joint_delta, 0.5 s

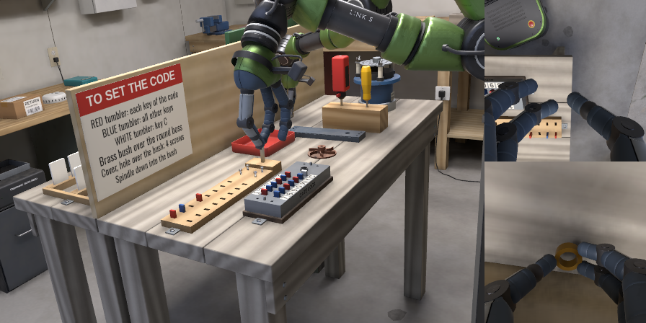R joints 40 18 58 -40 -53 -103, 462 -603 32, 10 -4 -99, 11 99 -3, 22, tips 0 -18 145, 12 22 146, -12 20 146. L joints 4 -17 131 -34 -91 -128, 368 302 232, 0 0 -100, 44 90 0, 20, tips 0 11 145, 12 -38 147, -12 -15 147. Torso joints 776. Base. Camera 197 1098 490, 24 -91 -34, -97 -22 -10

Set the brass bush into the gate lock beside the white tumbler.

R499490540514476477485t500507498i500494499m500493498 Lt500501500i500500500m500500500 B500500500
